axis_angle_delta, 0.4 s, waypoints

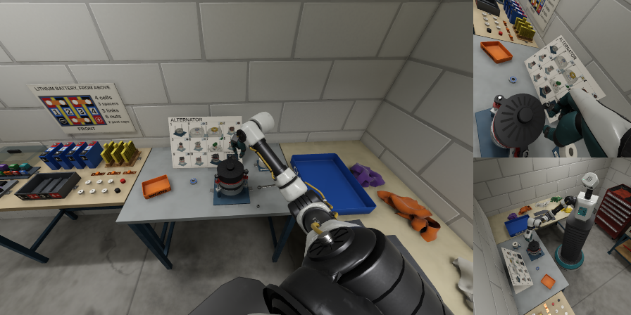R 525 -416 234, 0 0 -100, 100 4 0, 8, tips 15 30 124, 15 63 125, 6 44 74, -10 40 66, -21 39 60. Base. Head -37 41. Camera 59 -56 733, 60 -45 -66, -60 -80 0

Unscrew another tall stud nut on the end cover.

position: 2.6 0.0 -0.2; rotation: -0.01 0.02 -1.00 26.4; gripper: 0.9; thumb: 0.0 0.0 0.0; index: 0.0 0.0 0.0; middle: 0.0 0.0 0.0; little: 0.0 0.0 0.0
base: 0.0 0.0 0.0
